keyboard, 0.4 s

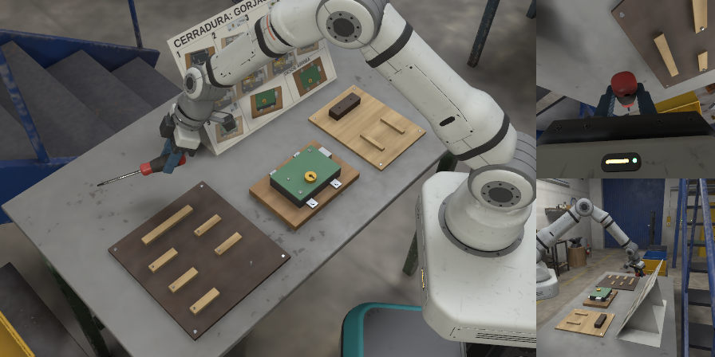R -220 1027 866, -43 89 -16, 24 -6 -97, 33. Base. Camera 1124, 0 78 62, 100 0 0

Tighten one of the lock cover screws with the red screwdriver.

> d66 r64 s6 e3 l18 x33
